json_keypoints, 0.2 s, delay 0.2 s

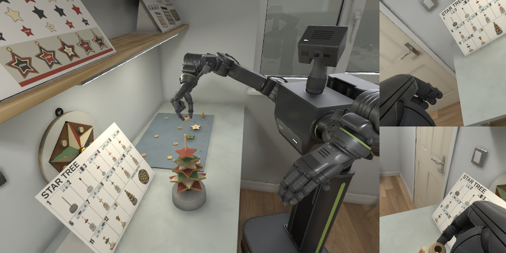R 559 57 352, -19 46 -87, 94 35 -1, 7, tips 13 26 104, 13 55 105, 6 37 53, -9 35 47, -18 35 43. L 363 439 345, 0 0 -100, -100 0 0, 81, tips 13 10 103, 18 -89 104, 3 -90 105, -11 -90 102, -24 -88 86. Base. Camera 635 746 704, -11 -86 -49, -99 15 -5
{"right": {"points": [581.6, 1.8, 456.1, 546.7, 52.5, 352.2, 571.9, 62.0, 351.9], "thumb": [12.9, 26.4, 104.2], "index": [12.6, 54.5, 105.2], "middle": [5.7, 37.3, 52.8], "ring": [-8.7, 35.3, 47.0], "little": [-18.3, 34.9, 43.1]}, "left": {"points": [363.0, 439.0, 464.9, 312.6, 438.8, 345.0, 413.2, 438.9, 344.9], "thumb": [12.6, 10.4, 103.3], "index": [17.7, -89.1, 104.2], "middle": [3.3, -89.6, 105.2], "ring": [-10.6, -90.1, 102.1], "little": [-23.7, -87.9, 85.7]}, "base": [0.0, 0.0, 0.000]}

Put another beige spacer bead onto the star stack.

{"right": {"points": [594.7, 34.5, 433.2, 564.1, 87.2, 329.3, 582.9, 94.2, 329.3], "thumb": [13.8, 37.7, 101.3], "index": [14.1, 43.2, 102.0], "ring": [-8.9, 35.4, 46.6], "little": [-18.0, 35.0, 43.2]}, "left": {"points": [363.0, 438.9, 465.1, 312.5, 438.6, 345.2, 413.1, 438.6, 345.1]}, "base": [-0.1, 0.0, 0.000]}
